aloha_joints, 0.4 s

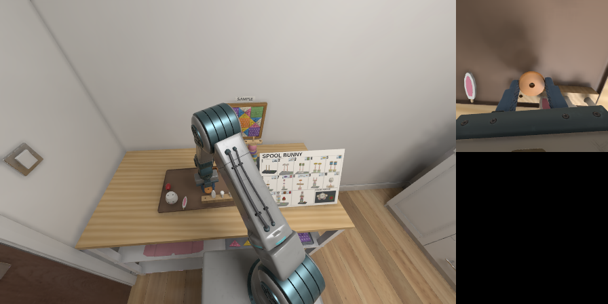R joints -32 45 -6 109 9 27 8, 492 218 820, 0 -1 -100, 20 -98 1, 42. Torso joints 548. Base. Camera 5 145 1563, 71 -5 -70, -7 -100 0
[-0.553, 0.786, -0.106, 1.897, 0.154, 0.471, 0.142, 0.38, 0.548, 0.000, 0.000, 0.000]

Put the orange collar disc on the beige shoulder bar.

[-0.497, 0.628, -0.135, 1.858, 0.117, 0.671, 0.099, 0.29, 0.546, 0.000, 0.000, 0.000]
